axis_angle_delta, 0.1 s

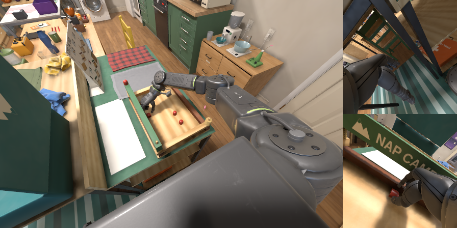R 523 -104 873, -21 17 -96, -3 98 18, 17, tips 13 19 104, 13 60 105, 5 37 63, -8 34 55, -18 32 50. L 141 320 720, 0 0 -100, -100 0 0, 81, tips 13 10 103, 18 -89 104, 3 -90 105, -11 -90 102, -24 -88 86. Base. Camera 115 -33 1437, 50 -26 -83, -47 -88 0

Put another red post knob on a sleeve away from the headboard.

right position: 0.0 0.0 -0.3; gripper: 1.7; thumb: 0.0 -0.1 0.1; index: 0.0 0.0 0.0; middle: 0.0 0.0 0.0; ring: 0.0 0.0 0.0; little: 0.0 0.0 0.0
left position: 0.0 0.0 0.0; rotation: 0.09 -1.00 -0.02 0.1
base: 0.0 0.0 0.0
